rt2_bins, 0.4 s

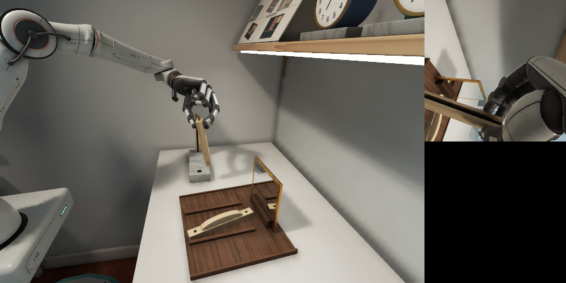R 648 169 1060, -13 -80 -59, 96 -24 12, 16, tips 21 47 176, 34 85 178, 8 84 177, -14 60 79, -31 60 72. Base. Camera 539 -476 1291, 20 88 -42, 97 -23 -2

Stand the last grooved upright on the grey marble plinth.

0 127 167 120 101 161 154 252 128 128 128 128 128 128 128 128 128 128 128 128 128 128 128 128 128 128
